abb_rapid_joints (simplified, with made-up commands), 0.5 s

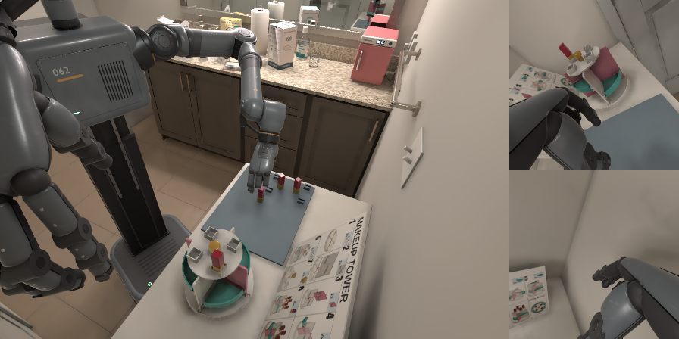R joints 103 49 -58 48 -107 94 -128, 702 -168 578, -3 23 -97, 86 -49 -14, 96, tips 17 -13 122, 29 106 123, 6 107 125, -18 107 121. L joints 24 83 -40 120 91 -42 -23, 504 249 174, 0 -1 -100, -54 84 -1, 24, tips 17 -18 124, 26 -74 125, 6 -44 75, -13 -40 67. Torso joints 769. Camera 910 -172 769, -52 52 -68, 69 72 3
T_ROB_R: MoveAbsJ [102.6,49.4,-58.3,47.5,-107.3,94.0,-128.4], v10, fine, tool0;
T_ROB_R: g_MoveTo 96.0;
T_ROB_R: Set_thumb [16.8,-12.7,121.9];
T_ROB_R: Set_index [29.1,106.0,123.5];
T_ROB_R: Set_middle [5.6,107.0,124.6];
T_ROB_R: Set_ring [-18.0,106.8,121.1];
T_ROB_L: MoveAbsJ [24.1,82.5,-39.9,119.5,90.9,-42.3,-22.8], v10, fine, tool0;
T_ROB_L: g_MoveTo 24.4;
T_ROB_L: Set_thumb [16.7,-17.9,123.7];
T_ROB_L: Set_index [26.0,-73.9,125.3];
T_ROB_L: Set_middle [5.6,-43.8,75.1];
T_ROB_L: Set_ring [-13.1,-40.2,66.6];
Set_torso [769.2];

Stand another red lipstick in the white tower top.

T_ROB_R: MoveAbsJ [102.7,49.4,-58.3,47.4,-107.3,94.0,-128.5], v10, fine, tool0;
T_ROB_L: MoveAbsJ [15.1,86.1,-40.3,114.4,101.4,-36.0,-40.8], v200, fine, tool0;
T_ROB_L: g_MoveTo 24.9;
T_ROB_L: Set_thumb [16.8,-18.0,123.7];
T_ROB_L: Set_index [25.8,-74.0,125.3];
T_ROB_L: Set_middle [5.6,-43.8,74.6];
T_ROB_L: Set_ring [-13.2,-40.2,66.7];
Set_torso [768.3];
